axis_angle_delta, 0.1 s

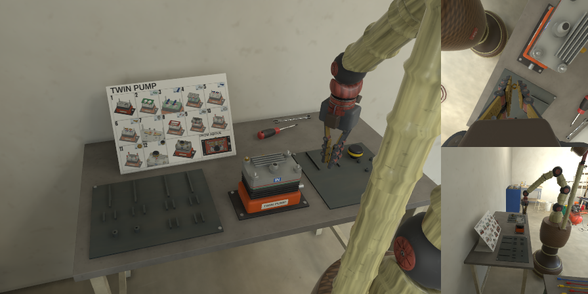R 458 -16 972, 0 -1 -100, 79 62 -1, 12. Base. Camera -275 417 1582, 80 -12 -59, -15 -99 0

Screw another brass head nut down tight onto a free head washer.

position: -0.3 4.4 1.5; rotation: 0.03 0.02 1.00 19.0; gripper: 0.8
base: 0.0 0.0 0.0
